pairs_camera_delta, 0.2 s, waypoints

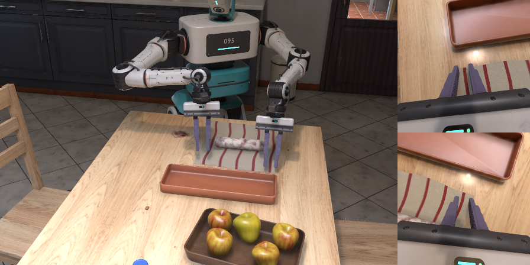R 15 53 1612, 3 98 20, -100 2 4, 26. L 255 110 1563, -9 100 4, -98 -9 16, 26. Base. Camera 867, 1 -88 -47

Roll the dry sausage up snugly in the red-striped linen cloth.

R: position x=-8 y=+16 z=-3 rotation rx=+2.5 ry=+5.2 rz=+5.1 | L: position x=-1 y=+8 z=+1 rotation rx=+0.1 ry=+0.0 rz=+0.0 | base forward=+0 left=+0 turn_left=+0.0
